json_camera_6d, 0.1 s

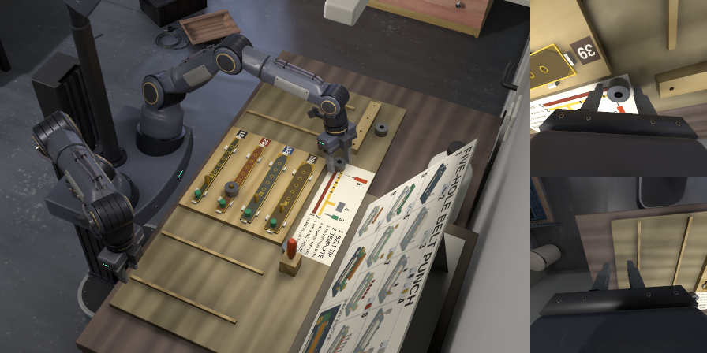R -314 217 1549, -1 64 77, 43 -69 58, 30. L 216 -39 1973, 13 76 64, 77 -49 42, 56. Base. Camera 1524, 1 -64 -77
{"right": {"position": [-0.314, 0.217, 1.549], "rotation": [-0.905, -0.332, 0.266, 0.426, -0.693, 0.582], "gripper": 0.030}, "left": {"position": [0.216, -0.039, 1.973], "rotation": [-0.630, -0.435, 0.643, 0.765, -0.490, 0.418], "gripper": 0.056}, "base": [0.000, 0.000, 0.000]}

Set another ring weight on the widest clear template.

{"right": {"position": [-0.314, 0.217, 1.549], "rotation": [-0.905, -0.332, 0.266, 0.425, -0.692, 0.583], "gripper": 0.030}, "left": {"position": [0.216, -0.040, 1.973], "rotation": [-0.630, -0.435, 0.644, 0.765, -0.490, 0.418], "gripper": 0.034}, "base": [0.000, 0.000, 0.000]}
